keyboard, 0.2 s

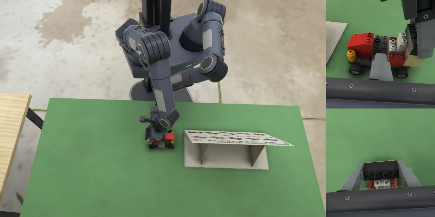R -39 1125 404, -41 91 0, 1 1 100, 63. L 26 1160 442, 0 46 -89, -100 0 0, 0. Base. Camera 1214, 3 90 44, 100 -3 0

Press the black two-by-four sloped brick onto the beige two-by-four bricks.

R> a1 r3 x10
